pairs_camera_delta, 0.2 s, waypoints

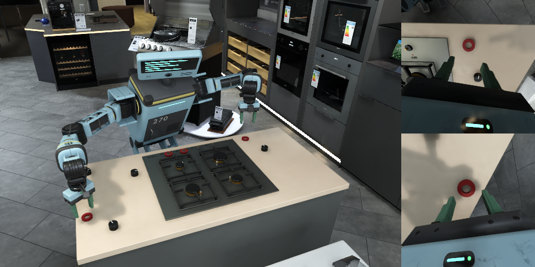R -483 315 1279, -1 87 49, -59 39 -71, 62. L 270 -71 1785, 0 87 49, 99 -7 12, 61. Base. Camera 1812, 0 -87 -49

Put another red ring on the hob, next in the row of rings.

R: position x=+9 y=+16 z=+6 rotation rx=+0.0 ry=-0.9 rz=-0.5 | L: position x=+0 y=+0 z=+0 | base forward=+0 left=+0 turn_left=+0.0
